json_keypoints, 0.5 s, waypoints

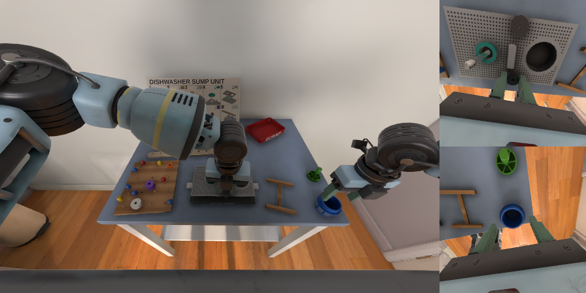R 369 -346 84, 1 0 -100, -1 -100 0, 68. L 403 -21 63, -1 0 -100, -12 -99 0, 25. Base. Head 0 46. Camera 178 0 490, 69 0 -72, 0 -100 0
{"right": {"points": [368.1, -345.7, 204.0, 369.4, -301.4, 84.1, 368.3, -389.8, 84.0]}, "left": {"points": [403.9, -21.6, 182.6, 399.8, -43.1, 62.5, 405.4, 1.1, 62.7]}, "base": [0.0, 0.0, 0.000], "head": [0.001, 0.804]}

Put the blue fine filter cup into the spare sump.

{"right": {"points": [367.8, -345.4, 202.0, 368.6, -301.0, 82.1, 367.5, -389.4, 82.0]}, "left": {"points": [401.4, -23.5, 183.5, 382.3, -28.2, 63.4, 420.5, -13.8, 63.7]}, "head": [0.000, 0.802]}
